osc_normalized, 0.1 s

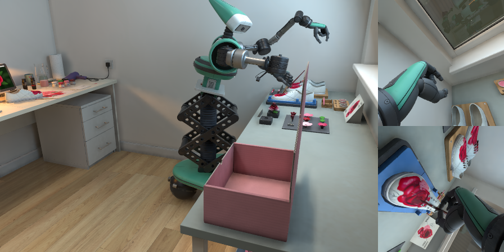R 483 -54 102, 57 -68 -47, 62 72 -31, 0, tips 17 35 107, 19 53 108, 7 45 66, -10 42 59, -21 40 53. L 699 126 365, 35 0 -94, -94 1 -35, 13, tips 15 -27 124, 15 -67 125, 6 -43 74, -10 -40 66, -21 -39 60. Base. Camera 51 -1978 519, -10 94 -34, 99 10 -2

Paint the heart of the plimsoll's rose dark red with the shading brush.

[0.024, -0.002, 0.009, 0.000, 0.000, 0.000, 1.00, 0.000, 0.000, 0.000, 0.000, 0.000, 0.000, 0.000, 0.000, 0.000, 0.000, 0.000, 0.000, 0.000, 0.000, 0.000, 0.000, 0.000, 0.000, 0.000, 0.000, 0.000, 0.71, 0.000, 0.000, 0.000, 0.000, 0.000, 0.000, 0.000, 0.000, 0.000, 0.000, 0.000, 0.000, 0.000, 0.000, 0.000, 0.000, 0.000, 0.000]
